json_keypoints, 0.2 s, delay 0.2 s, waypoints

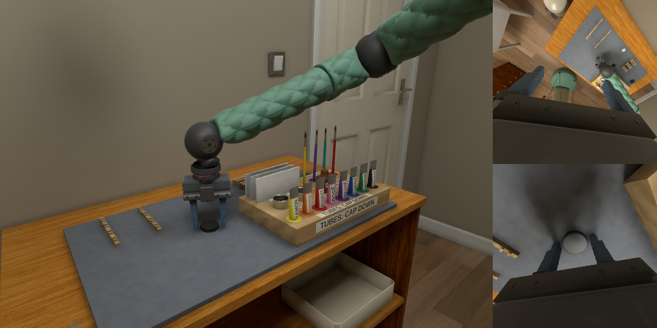R 735 -275 26, 1 1 -100, -84 -55 -1, 55. L 840 -36 625, 0 0 -100, 0 -100 0, 110. Camera 327 302 403, 44 -84 -31, -89 -45 -3
{"right": {"points": [734.7, -276.0, 146.1, 766.6, -254.8, 26.4, 704.0, -295.7, 25.9]}, "left": {"points": [840.5, -36.1, 744.6, 840.2, -100.9, 624.5, 840.2, 29.1, 624.8]}}

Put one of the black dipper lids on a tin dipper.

{"right": {"points": [734.7, -276.1, 146.3, 750.0, -265.9, 26.4, 720.8, -284.9, 26.2]}, "left": {"points": [840.3, -36.0, 744.7, 840.1, -100.9, 624.7, 840.1, 29.1, 624.7]}}
